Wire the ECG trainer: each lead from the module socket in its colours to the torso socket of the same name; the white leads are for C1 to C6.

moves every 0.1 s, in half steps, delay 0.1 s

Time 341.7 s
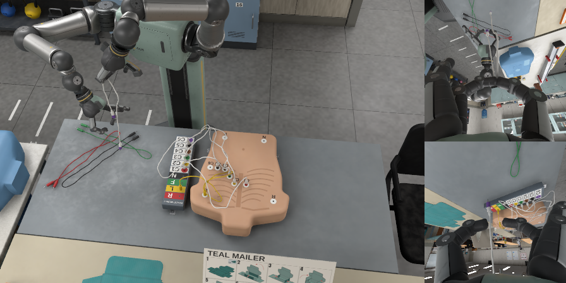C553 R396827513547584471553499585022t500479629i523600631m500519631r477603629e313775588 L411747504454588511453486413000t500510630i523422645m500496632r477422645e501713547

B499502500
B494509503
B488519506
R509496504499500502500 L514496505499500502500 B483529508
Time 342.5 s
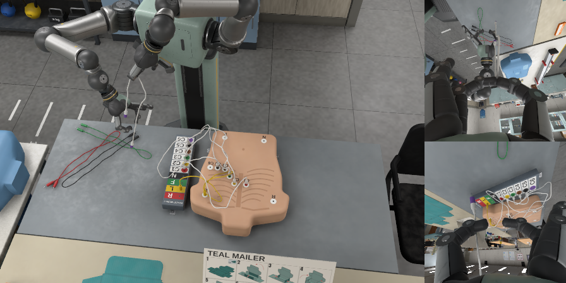C553 R428827516547584473549500587022t500479629i523600631m500519631r477603629e342775586 L443747507453588508457485411000t500510629i523422645m500496632r477422645e533713554

B467554516
B466554517
B467552516
B471548515
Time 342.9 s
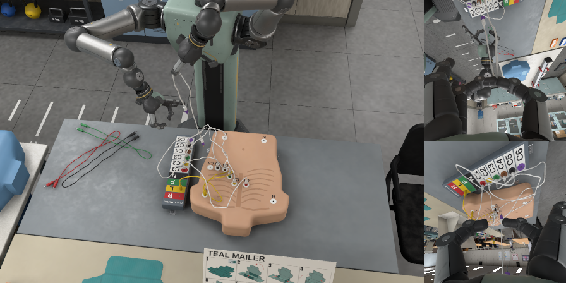C553 R462827520549584475545500589022t500479629i523600631m500519631r477603629e371775586 L478747512452588506461485409000t500510630i523422645m500496632r477422645e564713563

B475543513
B479535510
B484526507
B489517505
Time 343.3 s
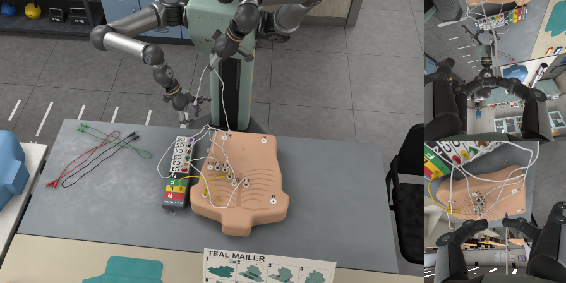C553 R486827524549584477542500591022t500479629i523600631m500519631r477603629e391775587 L502747517452588504465485408000t500510630i523422645m500496632r477422645e584713570

B495507503
hold
hold
hold
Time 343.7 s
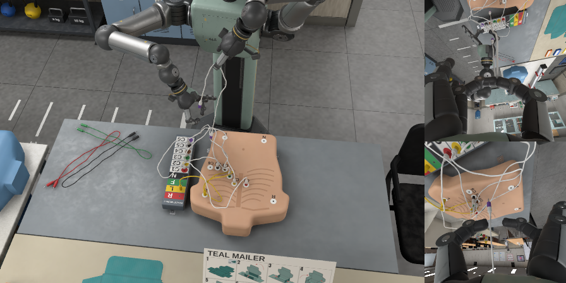C553 R486827524550584477542500591022t500479629i523600631m500519631r477603629e393775587 L502747517452588504465485408000t500510630i523422645m500496632r477422645e586713571

hold
hold
hold
hold
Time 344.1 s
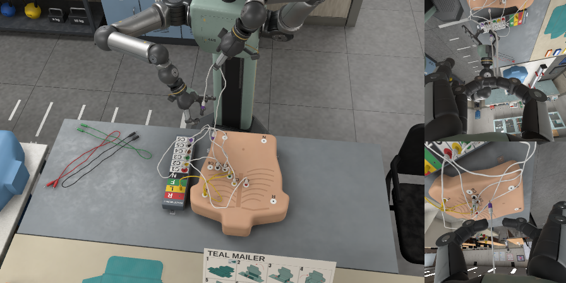C553 R486827524550584477542500591022t500479629i523600631m500519631r477603629e393775587 L502747517452588504465485408000t500510630i523422645m500496632r477422645e587713572

hold
hold
hold
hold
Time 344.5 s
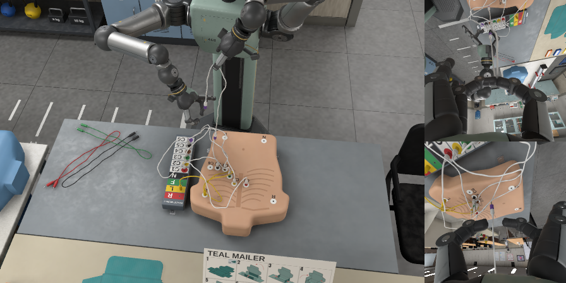C553 R486827524550584477542500591022t500479629i523600631m500519631r477603629e393775587 L502747517452588504465485408000t500510630i523422645m500496632r477422645e587713571

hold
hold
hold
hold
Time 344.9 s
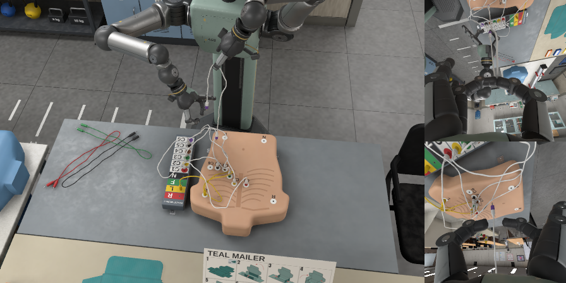C553 R486827524550584477542500591022t500479629i523600631m500519631r477603629e393775587 L502747517452588504465485408000t500510630i523422645m500496632r477422645e587713571

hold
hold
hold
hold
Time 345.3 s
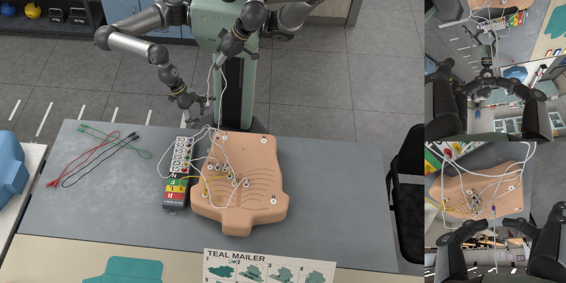C553 R486827524550584477542500591022t500479629i523600631m500519631r477603629e393775587 L502747517452588504465485408000t500510630i523422645m500496632r477422645e587713571

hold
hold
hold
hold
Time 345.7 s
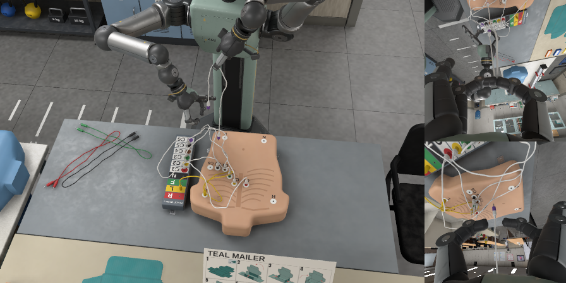C553 R486827524550584477542500591022t500479629i523600631m500519631r477603629e393775587 L502747517452588504465485408000t500510630i523422645m500496632r477422645e587713571

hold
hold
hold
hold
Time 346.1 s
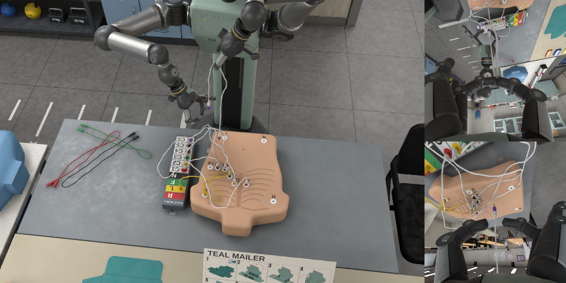C553 R486827524550584477542500591022t500479629i523600631m500519631r477603629e393775587 L502747517452588504465485408000t500510630i523422645m500496632r477422645e587713571

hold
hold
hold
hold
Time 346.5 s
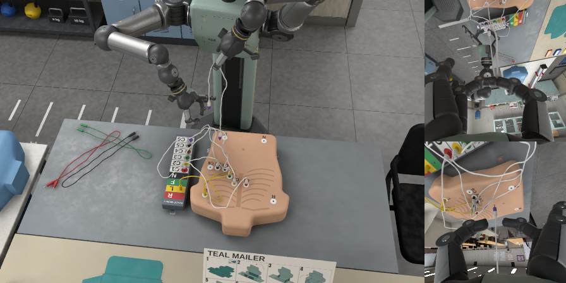C553 R486827524550584477542500591022t500479629i523600631m500519631r477603629e393775587 L502747517452588504465485408000t500510630i523422645m500496632r477422645e587713571

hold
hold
R514510497
R528520489
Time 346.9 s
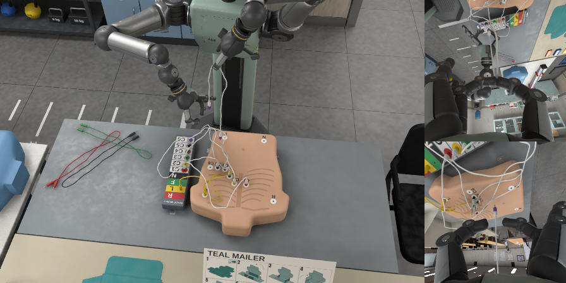C553 R487828524550584477542500591022t500479629i523600631m500519631r477603629e394776586 L502747517452588504465485408000t500510630i523422645m500496632r477422645e587713571

R539522484
R541520482
R541514484 L503498503
R536508487
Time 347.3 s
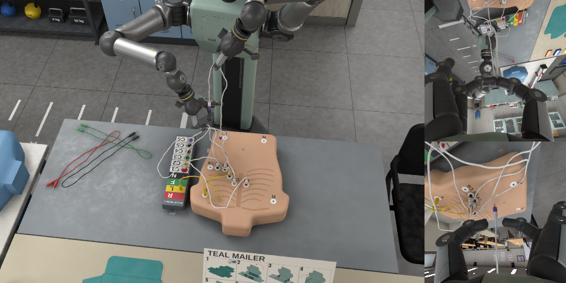C553 R497833519550584478541500591022t500479629i523600631m500519631r477603629e401777580 L502747517452588504465485408000t500510630i523422645m500496632r477422645e587713572

R525504492
R513500495
R506498499
R502498501
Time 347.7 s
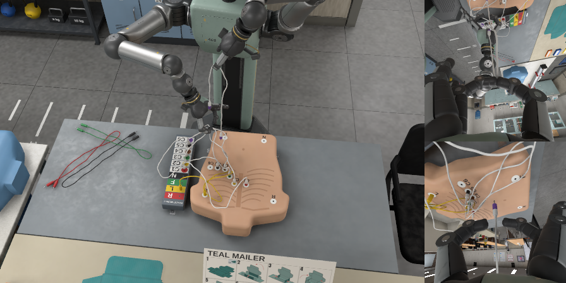C553 R499833518550584477542500591022t500479629i523600631m500519631r477603629e404778577 L502747517452588504465485408000t500510630i523422645m500496632r477422645e587713572

hold
hold
R512512499
R526524496
R533526492
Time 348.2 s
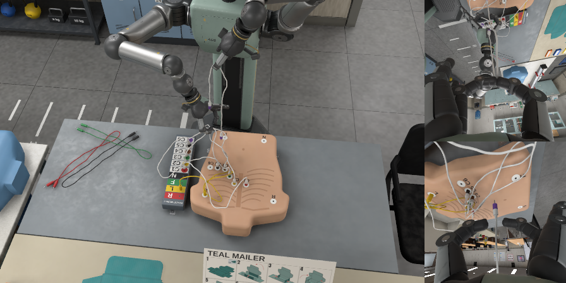C553 R501835518550584477542500591022t500479629i523600631m500519631r477603629e406779576 L502747517452588504465485408000t500510630i523422645m500496632r477422645e587713572

R532518488
R525510494
R516504496t500502500i500502498m500498500
Rt500505500m500495500
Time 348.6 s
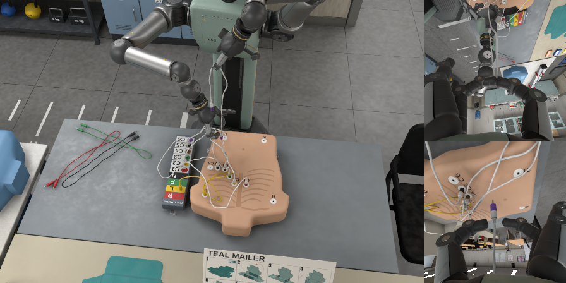C553 R507839515550584478542500591022t500479629i523600631m500519631r477603629e410781572 L502747517452588504465485408000t500510630i523422645m500496632r477422645e587713572

R502500501
Rt500504500m500495500
Rt500503500i500503497m500495500
Rt500503500m500495500
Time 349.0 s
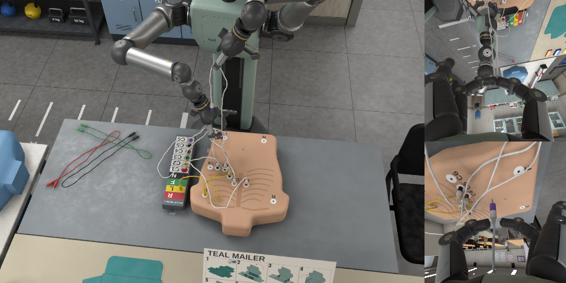C553 R508839515550584477542500591012t500484629i523599632m500514631r477603629e410781572 L502747517452588504465485408000t500510630i523422645m500496632r477422645e587713572

Rt500503500m500495500
Rt500504500m500495500
R499498502t500504500m500495500
Rt500504500m500495500
